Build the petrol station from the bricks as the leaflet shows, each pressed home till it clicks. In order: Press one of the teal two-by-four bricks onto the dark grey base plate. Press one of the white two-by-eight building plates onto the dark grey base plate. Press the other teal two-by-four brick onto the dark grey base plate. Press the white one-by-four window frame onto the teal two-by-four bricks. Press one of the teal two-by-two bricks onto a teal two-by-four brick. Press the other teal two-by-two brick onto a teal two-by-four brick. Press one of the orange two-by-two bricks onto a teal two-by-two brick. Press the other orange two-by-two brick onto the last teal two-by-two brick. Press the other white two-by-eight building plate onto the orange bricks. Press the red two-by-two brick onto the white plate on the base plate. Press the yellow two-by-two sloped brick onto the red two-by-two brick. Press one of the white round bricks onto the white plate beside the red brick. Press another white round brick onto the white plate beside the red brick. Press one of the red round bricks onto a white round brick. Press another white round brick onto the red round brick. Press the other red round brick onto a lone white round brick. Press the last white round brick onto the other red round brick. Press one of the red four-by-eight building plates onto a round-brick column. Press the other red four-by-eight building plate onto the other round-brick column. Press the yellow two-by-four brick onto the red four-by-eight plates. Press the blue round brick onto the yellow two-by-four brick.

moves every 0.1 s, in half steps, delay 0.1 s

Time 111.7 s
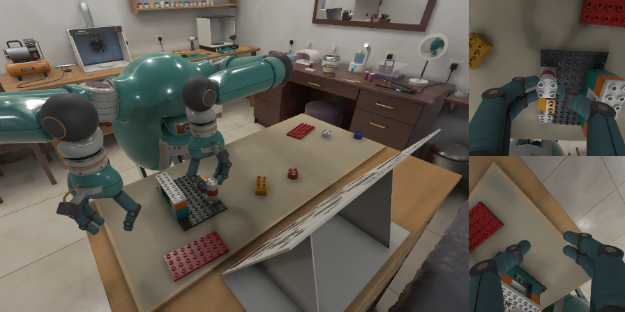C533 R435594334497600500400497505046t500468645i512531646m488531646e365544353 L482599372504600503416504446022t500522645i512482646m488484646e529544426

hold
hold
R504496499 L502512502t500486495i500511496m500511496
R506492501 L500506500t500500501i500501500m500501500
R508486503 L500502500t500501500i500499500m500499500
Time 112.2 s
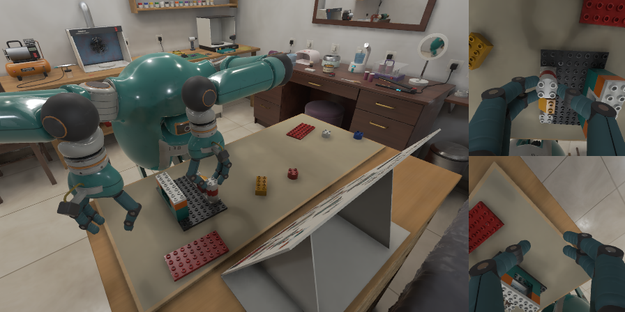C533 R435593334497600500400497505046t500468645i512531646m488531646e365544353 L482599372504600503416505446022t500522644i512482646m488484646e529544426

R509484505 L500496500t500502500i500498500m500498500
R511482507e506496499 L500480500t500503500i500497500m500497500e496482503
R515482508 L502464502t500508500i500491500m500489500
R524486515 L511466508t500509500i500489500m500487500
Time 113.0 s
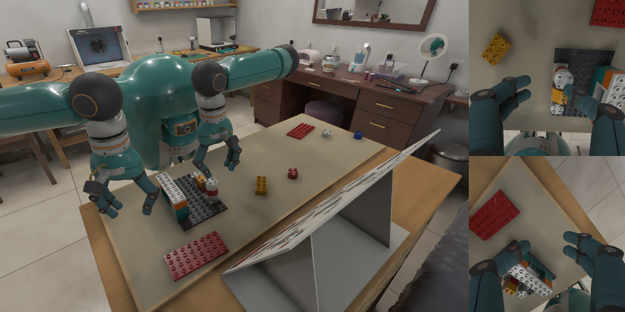C533 R446588340496600500400496505046t500468645i512531646m488531646e373543350 L489592378504600503416505445046t500533645i512469646m488469646e534540431

R564498537 L596500575500496500500
R570500541 L598500579
R574500540e570494492 L598502579502498500500e572502597
R577500542 L598500579502498500500e563498604
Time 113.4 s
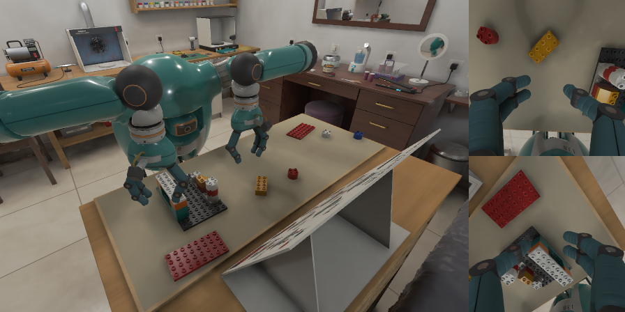C533 R460588348496600500400496505046t500468645i512531646m488531646e386543347 L510592394504600503417504444046t500533645i512469646m488469646e552541448

R577500546 L598500577500496500500e554500608
R579502547 L598502577
R581500547 L598500577500498500500
R584500549500500498500 L598500577502496500500
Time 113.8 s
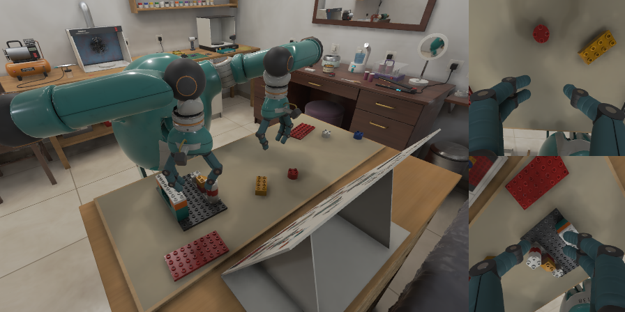C533 R476588358496600500400496505046t500468645i512531646m488531646e403542347 L531592411503600502419504442047t500533645i512469646m488469646e565541472

R586500550 L598500577
R588502550 L598500577500498500500
R592500552 L600500579500498500500e498498611
R594500553 L600500579500496500500e490496598
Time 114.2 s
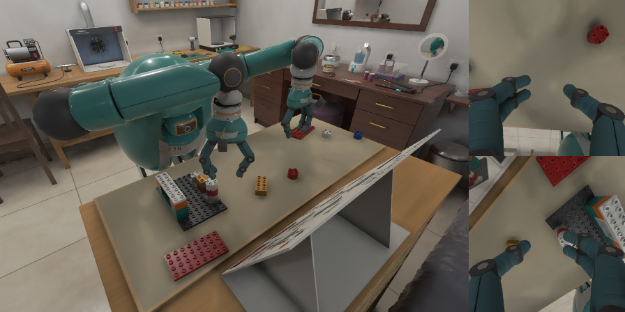C533 R495588369496600500400496505046t500468645i512531646m488531646e422542351 L552592428503600503420504440047t500533645i512469646m488469646e569543496

R593500556 L598500577500496498500e485498591
R595502555 L600500577500496498500e481498581
R597506557 L597506575
R601516558 L591530572500498500500
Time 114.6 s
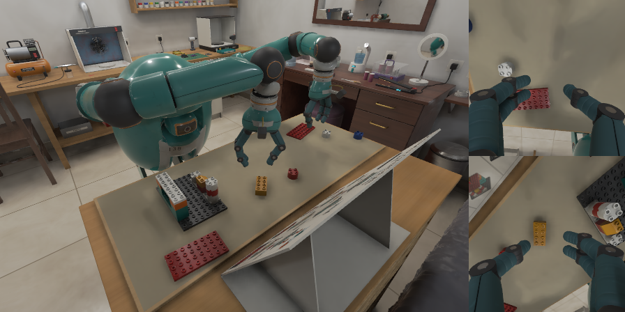C533 R515588381496600500400496505046t500468645i512531646m488531646e443542362 L573592445503600502422503438047t500533645i512469646m488469646e565542516

R601530556 L580552563
R592552554 L557556546500498498500
R581570547 L534548527
R559566532 L514528512
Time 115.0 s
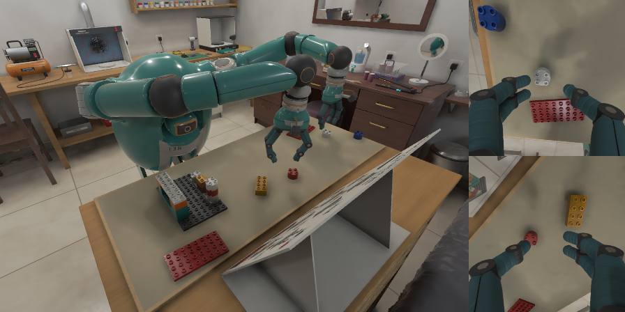C533 R536596393496600500400496505047t500468645i512531646m488531646e463546381 L588603457502600502422503437047t500533645i512469646m488469646e562543526

R537550521
R517526508
hold
R500500500500500500500
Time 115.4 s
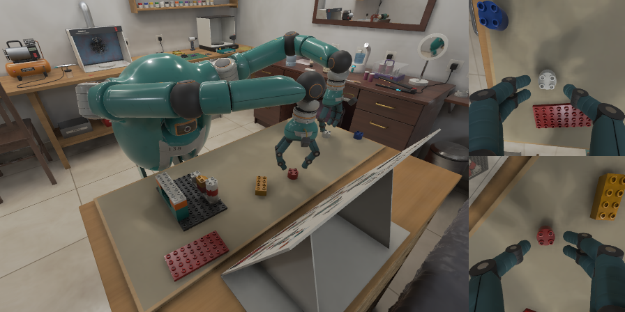C533 R543605397497600500400497505047t500468645i512531646m488531646e470552393 L589605458503600502423503437047t500533645i512469646m488469646e562543527

R500500500
hold
R500500500
R500502500t500503500i500496500m500497500
R502512500t500504500m500496500
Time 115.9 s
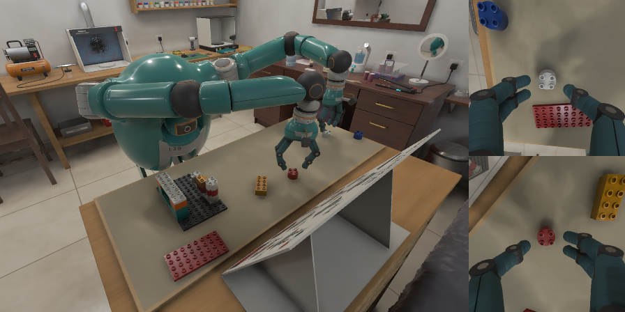C533 R543605397496600500400496505047t500468645i512531646m488531646e471552394 L589605458503600502423504437047t500533645i512469646m488469646e562543527

R502524500500498500500i500496500
R500530500t500504500i500496500m500496500
R500530500t500504500i500496500m500496500
R500518500t500504500i500496500m500496500
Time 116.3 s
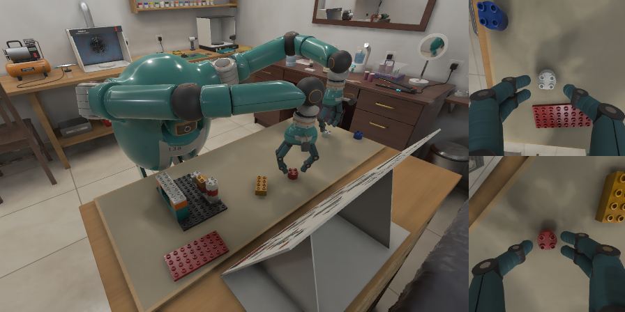C533 R543609397496600500400496504038t500472645i512527646m488527646e471554393 L589605458503600502423504437047t500533645i512469646m488469646e562543527

R500506500t500504500i500496500m500496500
Rt500504500i500496500m500496500
R500496500t500504501i500496501m500496501
R498478500500498500500t500504501i500496501m500496501
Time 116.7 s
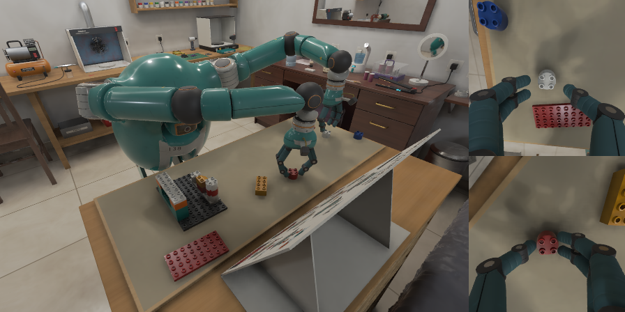C533 R543612397496600500400496505029t500477645i512522646m488523646e471556393 L589605458503600502423504437047t500533645i512469646m488469646e562543527

R492454499t500499500i500501500m500496500
R473428498500494500500t500505498i500495498m500496499
R449416497500488500500t500517494i500487496m500489496
R426428494500482500500t500527488i500480492m500482492
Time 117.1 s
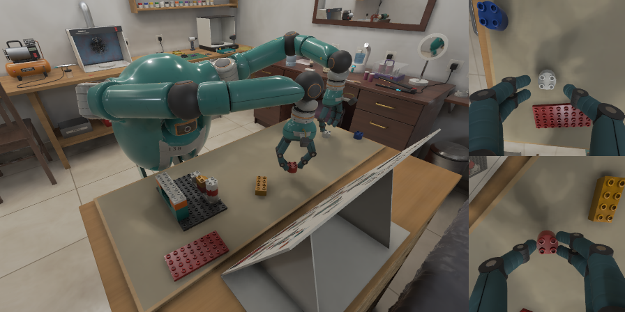C533 R541603397496600500400496502026t500477646i512521647m488520647e468550390 L589605458503600502423503437047t500533645i512469646m488469646e562543527

R410448495502478500500t500529486i500478491m500479491
R396470495502474500500i500477491m500479491
R384488494500472502500e414484417
R376498493500470502500
